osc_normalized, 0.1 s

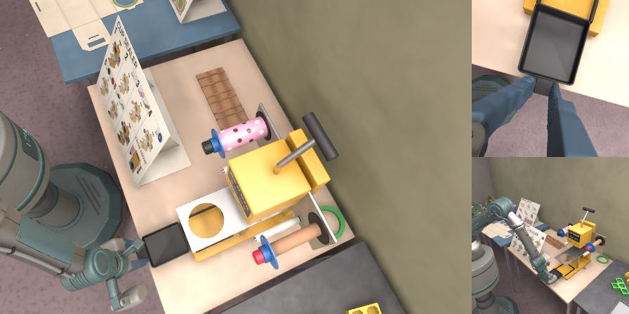R 265 -526 804, 27 -5 -96, -21 -98 -1, 28. Base. Camera 394 -692 1763, 27 26 -93, 80 -59 7

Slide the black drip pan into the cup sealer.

[0.020, -0.009, -0.004, -0.006, 0.004, -0.001, 0.56, 0.000, 0.000, 0.000]
